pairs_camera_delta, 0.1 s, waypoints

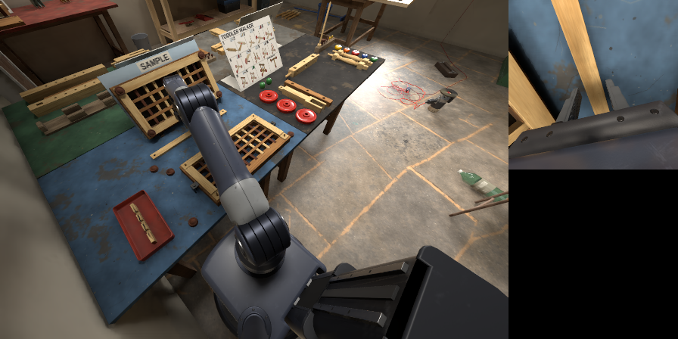R -314 -204 905, 0 57 82, 74 55 -38, 46. Base. Head -46 56. Camera 664, 0 -56 -83

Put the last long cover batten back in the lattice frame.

position x=+0 y=+9 z=+13 rotation rx=+0.2 ry=+0.2 rz=+0.6 | base forward=+0 left=+0 turn_left=+0.0 | head pan=-0.6 tilt=+0.0
